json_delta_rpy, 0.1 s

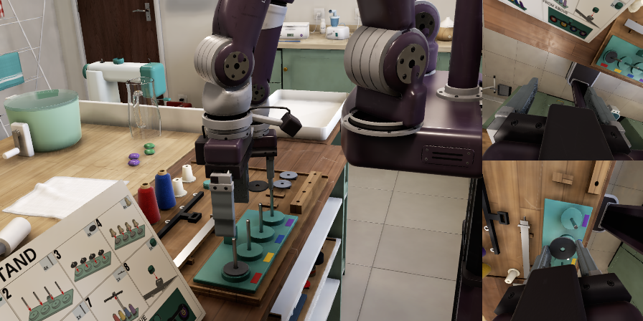R 354 14 138, -1 -1 -100, -94 -35 1, 50. L 244 412 283, 0 -1 -100, 18 -98 1, 94. Base. Camera -40 1059 650, 35 -86 -38, -93 -36 -4

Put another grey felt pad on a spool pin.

{"right": {"position": {"x": -2.8, "y": 22.6, "z": 2.0}, "grip": 0.43}}
